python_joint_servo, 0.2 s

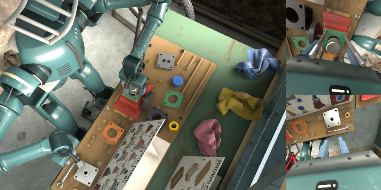R joints 94 86 -84 133 -82 97 -131, 303 -329 217, -1 0 -100, -2 -100 0, 32. L joints 101 31 -107 121 92 -75 -4, 352 81 144, 0 -1 -100, -100 3 0, 90. Torso joints 386. Base. Camera 750 -527 1696, -20 35 -91, 87 48 -1
right.servo_j([1.637, 1.505, -1.466, 2.329, -1.439, 1.694, -2.289])
right.gripper.move(0.032)
left.servo_j([1.764, 0.542, -1.875, 2.108, 1.608, -1.303, -0.063])
left.gripper.move(0.090)
torso.move(0.386)
base.move(0.000, 0.000, 0.000)

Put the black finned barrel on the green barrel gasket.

left.servo_j([1.840, 0.558, -1.807, 2.112, 1.720, -1.368, -0.085])
left.gripper.move(0.093)
